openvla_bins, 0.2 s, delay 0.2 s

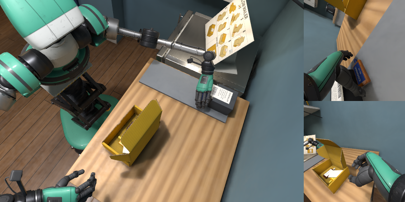R -222 251 622, 34 -23 91, 93 22 -29, 28, tips 15 25 124, 21 68 125, 4 68 125, -12 69 122, -28 71 109. L 277 -21 988, 31 64 71, 50 -74 45, 96, tips 15 19 119, 21 -114 119, 4 -115 120, -13 -114 118, -28 -111 97. Base. Camera 1724, 6 -48 -87

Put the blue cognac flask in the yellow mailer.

128 128 128 128 128 128 74 128 128 128 128 128 128 128 128 128 128 128 128 128 128 128 128 128 128 128 128 128 254 128 126 129 128 132 129 128 132 128 128 134 128 128 131 130 128 128 128
